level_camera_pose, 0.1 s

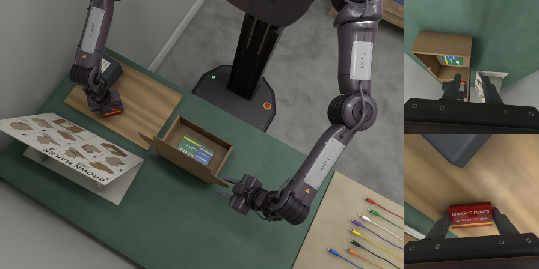R -322 1151 458, 0 100 0, 96 0 28, 77. L 104 1018 144, -61 71 36, -51 0 -86, 40. Base. Camera 1974, 3 95 30, 100 -3 0
R419788365500600500596500528077 L526754286439571536449500414040 B500500500

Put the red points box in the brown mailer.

R419788365500600500596500528074
